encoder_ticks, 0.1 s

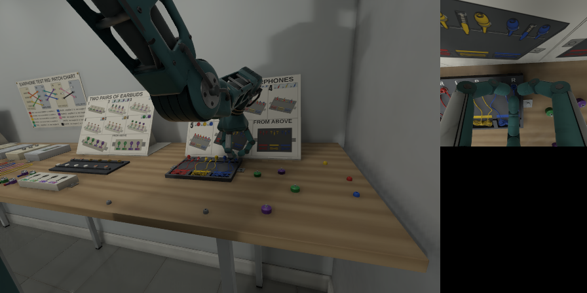R joints -48 32 67 37 -83 113, 370 415 24, 0 0 -100, 42 -91 0, 15, tips 0 -16 137, 14 8 137, -13 8 136. Torso joints 685. Base. Camera 195 -172 255, 20 93 -30, 97 -24 -10
1507,2411,2811,2467,1109,3338,15,0,-16,137,14,8,137,-13,8,136,685,0,0,2048

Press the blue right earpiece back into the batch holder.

1508,2411,2817,2467,1103,3341,15,0,-16,137,14,8,136,-13,8,136,685,0,0,2048
